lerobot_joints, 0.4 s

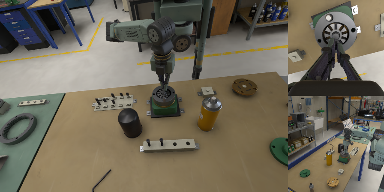R joints 72 107 -62 121 -60 104 -117, 576 -39 132, 0 0 -100, -11 -99 0, 3. Torso joints 553. Base. Camera 1030 45 600, -61 -26 -75, -22 96 -15
{"j1.pos": 71.6, "j2.pos": 107.2, "j3.pos": -61.6, "j4.pos": 120.6, "j5.pos": -60.1, "j6.pos": 104.1, "j7.pos": -116.7, "grip.pos": 3, "t1.pos": 552.8, "forward.pos": 0.0, "left.pos": 0.0, "turn_left.pos": 0.0}

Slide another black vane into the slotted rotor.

{"j1.pos": 71.6, "j2.pos": 106.8, "j3.pos": -62.1, "j4.pos": 121.1, "j5.pos": -60.6, "j6.pos": 103.8, "j7.pos": -116.5, "grip.pos": 0, "t1.pos": 552.8, "forward.pos": 0.0, "left.pos": -0.2, "turn_left.pos": 0.0}
